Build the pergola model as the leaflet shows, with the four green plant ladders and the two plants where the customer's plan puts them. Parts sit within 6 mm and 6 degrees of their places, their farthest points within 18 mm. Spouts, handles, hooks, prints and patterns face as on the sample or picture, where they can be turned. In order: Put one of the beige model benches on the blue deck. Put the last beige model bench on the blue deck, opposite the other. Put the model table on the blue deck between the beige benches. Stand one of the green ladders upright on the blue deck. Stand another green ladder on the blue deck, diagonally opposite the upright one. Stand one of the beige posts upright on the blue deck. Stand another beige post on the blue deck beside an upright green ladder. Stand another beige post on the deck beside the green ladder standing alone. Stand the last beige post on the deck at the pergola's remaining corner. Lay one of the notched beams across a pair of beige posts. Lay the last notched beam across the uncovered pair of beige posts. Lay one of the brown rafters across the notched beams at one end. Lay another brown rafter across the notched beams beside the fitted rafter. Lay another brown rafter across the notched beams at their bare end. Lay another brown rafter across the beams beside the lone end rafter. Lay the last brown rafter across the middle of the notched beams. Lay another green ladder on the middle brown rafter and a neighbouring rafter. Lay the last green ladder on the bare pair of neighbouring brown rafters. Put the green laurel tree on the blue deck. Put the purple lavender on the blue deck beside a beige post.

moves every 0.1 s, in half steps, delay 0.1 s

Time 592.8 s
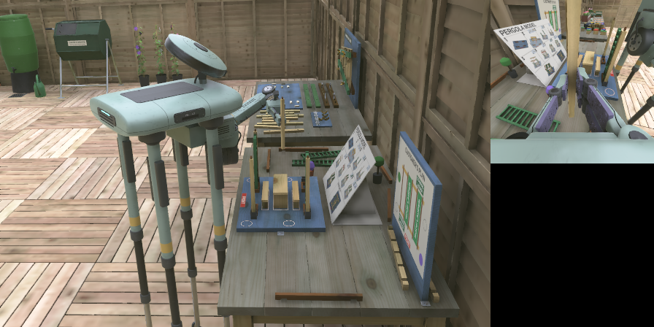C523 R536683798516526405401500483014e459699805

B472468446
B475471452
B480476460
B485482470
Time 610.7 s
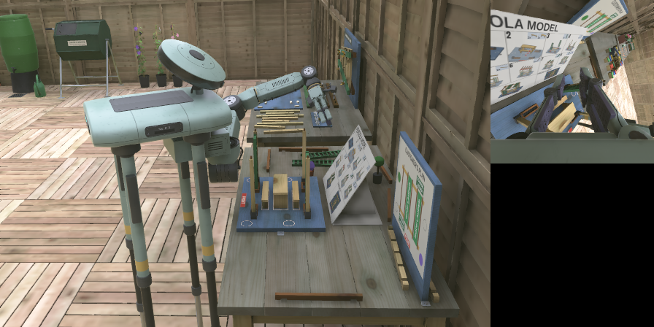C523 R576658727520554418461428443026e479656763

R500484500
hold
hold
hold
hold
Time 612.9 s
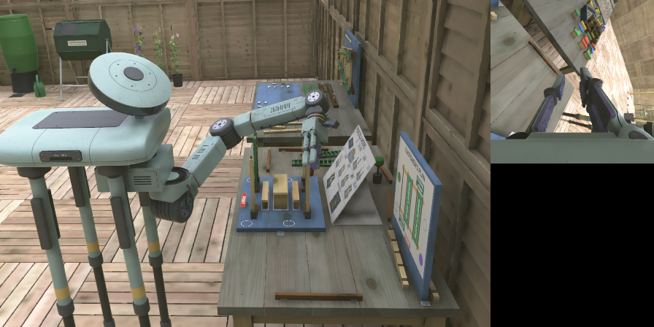C523 R548655609485553417441427465026e476655681

hold
hold
hold
hold
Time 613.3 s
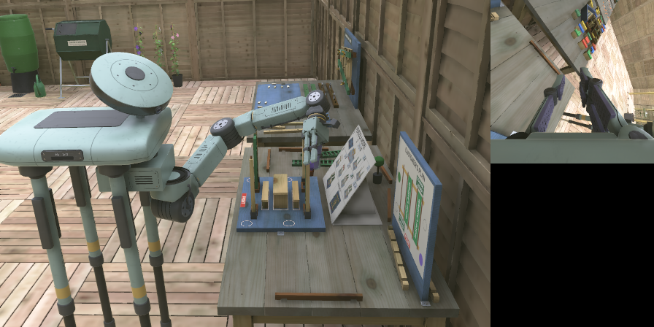C523 R548655610485553417441427464026e476655681

R505502499502498504500
R510504494505496507500
R520510489509490512500e519498488
R529516482512486519500e529502482
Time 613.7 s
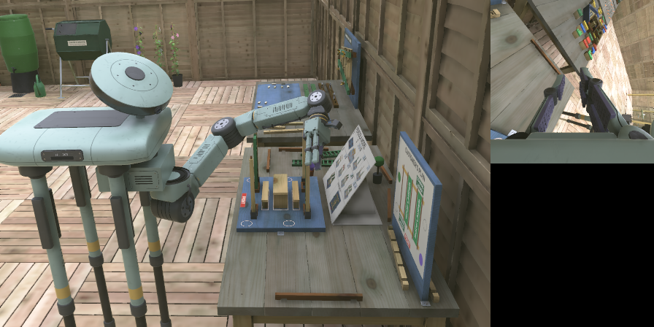C523 R550656609485555418445426461026e477654680

R535518479515484522500e533494475
R536520477517482523500e535492472
R537522475517480523500e537498471
R536526477517478523500e538506473
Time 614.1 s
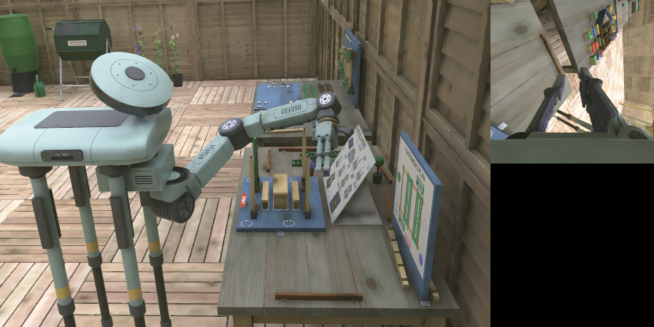C523 R558660604485562423464424446026e484653675

R536528477519478523500e535504472
R534528478518478522500
R532532477519478520500
R534536478519478520500e528494468
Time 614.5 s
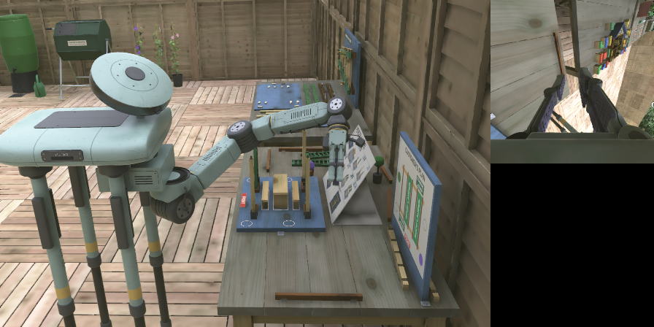C523 R565666599485569429487428432026e492653668

R534538478521476519500e531504470
R533540479521476516500
R530542480521476516500
R528542484521476516500e524502470
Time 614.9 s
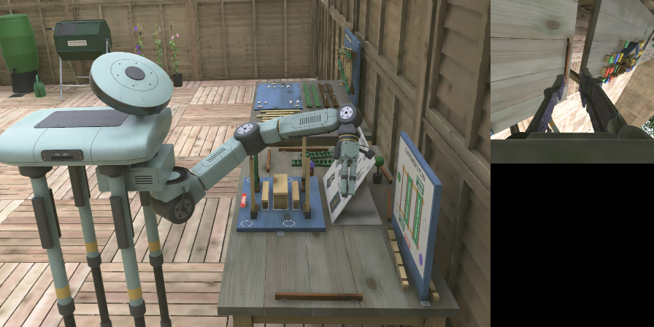C523 R573675594487577438510439421026e498653661

R528542484520474514500e527510474
R530544485520474514500
R528542484521474512500
R528540484522474510500
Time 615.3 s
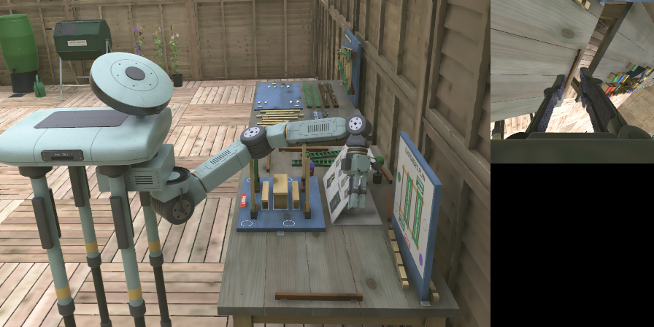C523 R579685591488585448532454417026e504654654

R527538485523472508500e519500467
R527536485521472507500e521510471
R529536486520472505500
R529536486520472505500
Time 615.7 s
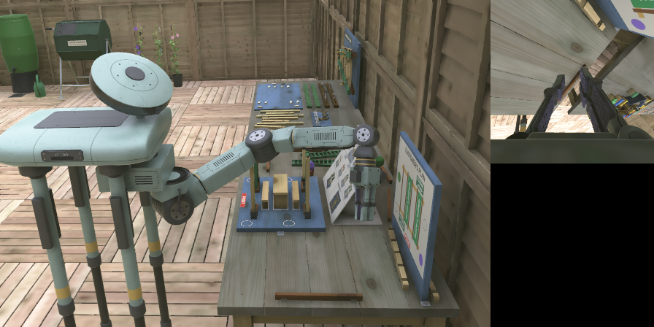C523 R585693587491592461552470420026e508654647

R527532485521470503500
R526528487521472500500
R529526486522472499500
R529524486520470498500e516504461
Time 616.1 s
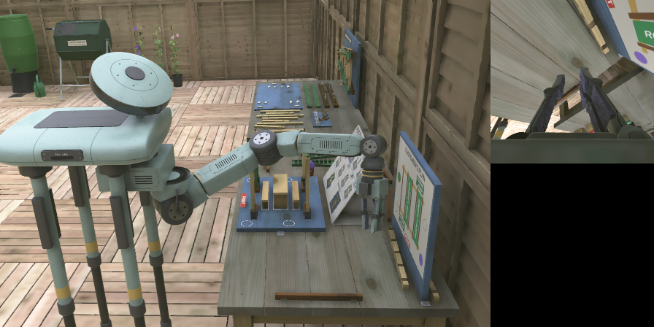C523 R591700584497597475569484430026e511654638

R529524486521470496500e514510464
R529522486519470495500e514508464
R530520485518470492500
R529522486518472489500
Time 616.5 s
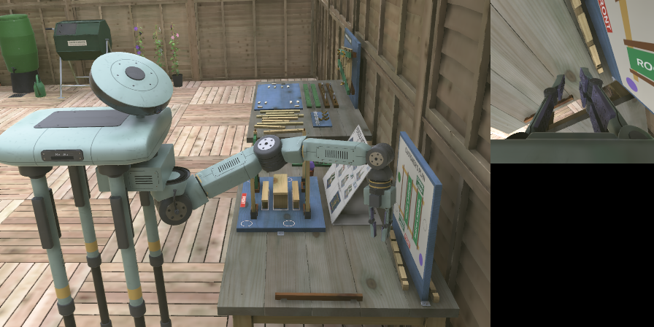C523 R597705581504599489584491446026e515655629

R528522484517472487500
R529522482517472487500
R532522481516472484500
R530524480513472482500
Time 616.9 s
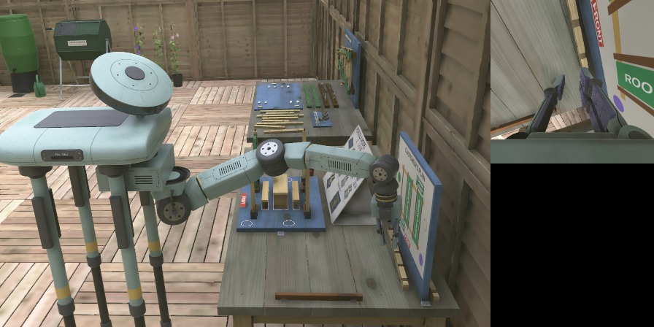C523 R604710577514599505593489464026e517655620

R528522479511474481500
R528522479512474479500
R527524476510476478500
R524524479508480482500
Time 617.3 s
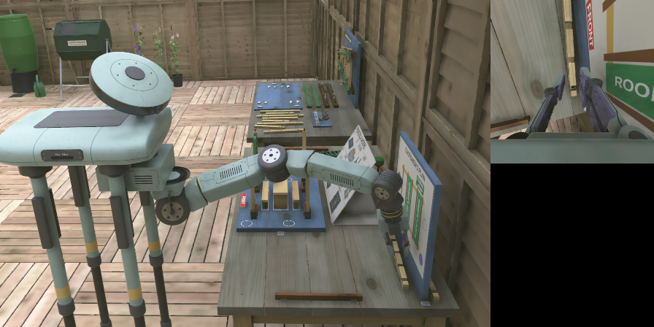C523 R610716572526595518596477482026e518657611

R513524489504488489500
R505524496
R502516501
R500508500
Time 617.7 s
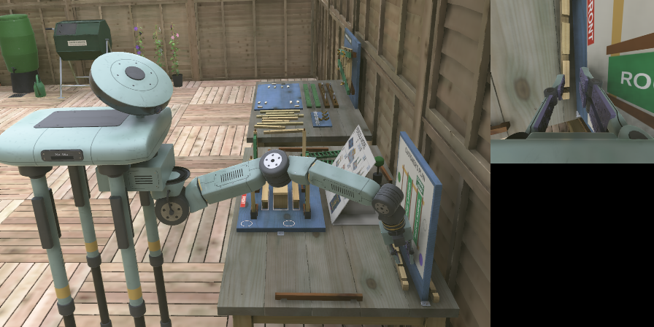C523 R613721570531592522595471489026e519659607

hold
hold
hold
R500514500
R498528499
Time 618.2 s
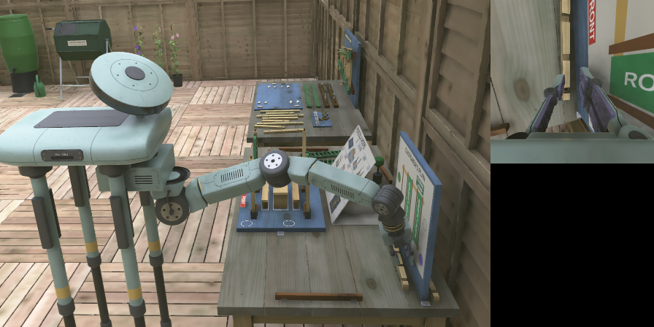C523 R613721570531592522595471489026e519659607

R498546499
R500554500
R500546500
R500530500
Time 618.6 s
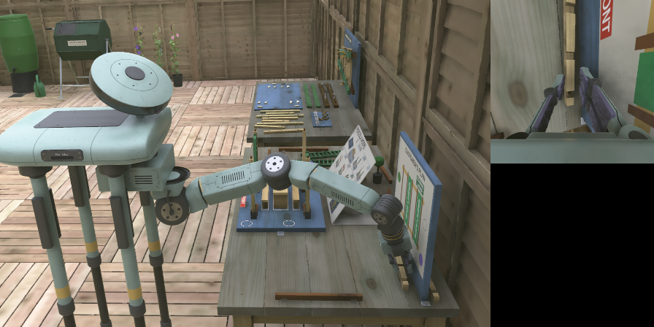C523 R613730570531592522595471489026e520663608

R500512500
R500506500
hold
hold
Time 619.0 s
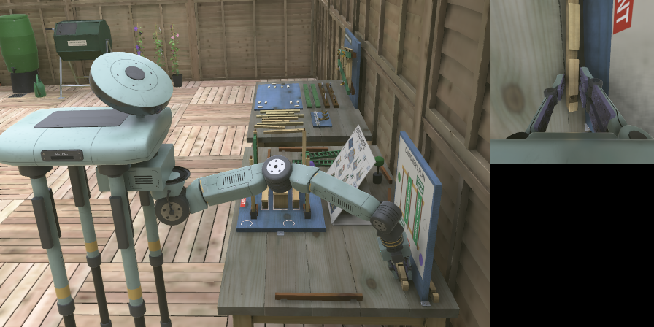C523 R613735570531592522595471489026e521665608

R500498500500500500474
hold
R500500500
hold
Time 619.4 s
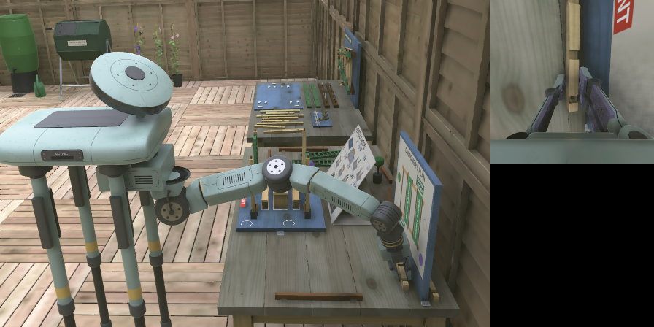C523 R613734570531592522595471489020e521665608

hold
hold
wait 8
R500488500
R497476501
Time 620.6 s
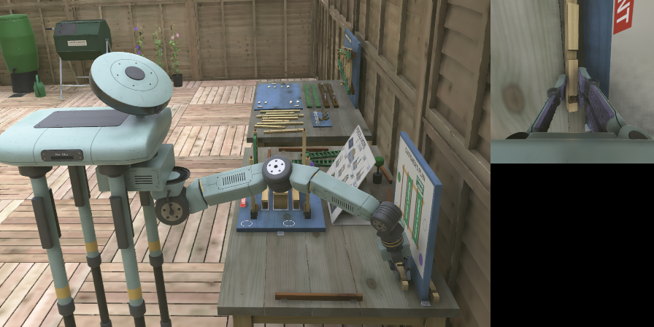C523 R613734570531592522595471489018e521665608

R481466501
R459466499e487464534
R431478500e487472559
R410494499e487488575
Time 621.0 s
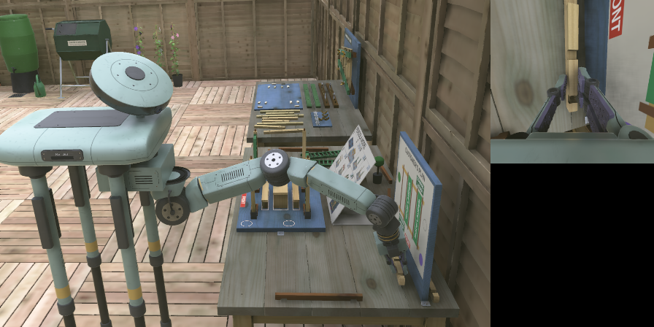C523 R608728570532592522595470489018e519659613

R413506499e489498567
R429514499e495512548
R462524499e505530528
R487530499
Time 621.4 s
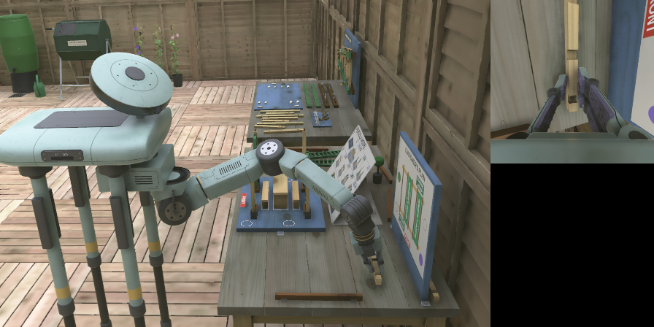C523 R591729570532592522595470489018e516658627

R498524499
R498516499
R500508500
R500504500500500500510
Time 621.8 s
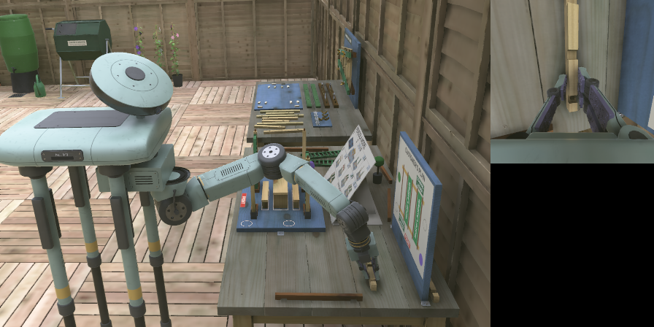C523 R589734570531592522595471489018e518662629

R500502500
hold
hold
hold
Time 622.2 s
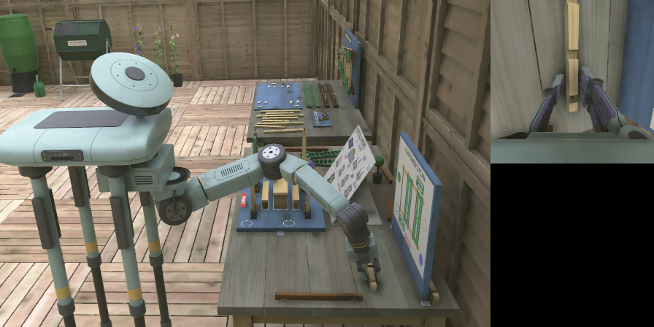C523 R589734570531592522595471489028e518663629

hold
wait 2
R498488496
R494474494
R491454495
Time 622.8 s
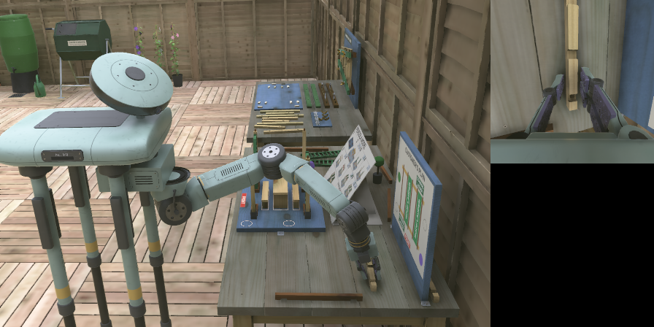C523 R588733570531592522595471489028e517662629

R493440500501500503512
R500444528502498513500
R510456559503498523500
R517476583503498527500
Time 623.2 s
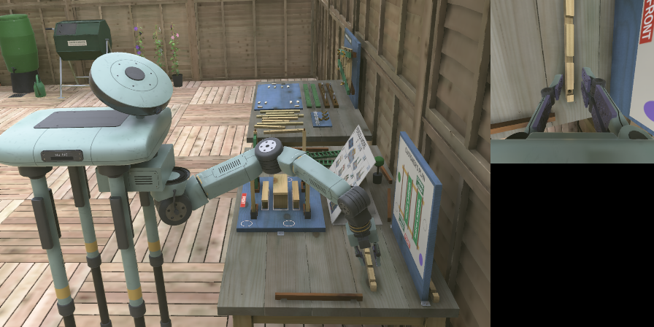C523 R588721573525594523597477489036e516657629

R519492596504500530500
R519502596503500527500
R518508582502500520500
R510514554
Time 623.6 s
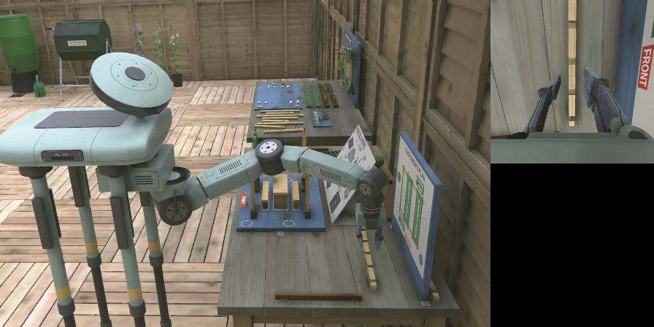C523 R592719593505597525599497489040e516659632

R505516524
R502510508502500501500
R501506503
hold
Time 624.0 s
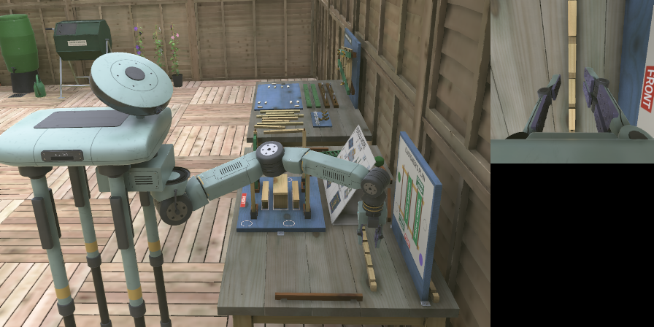C523 R593722599502597526599501489040e516662633

hold
R500500500
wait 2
R500512500
R500528500
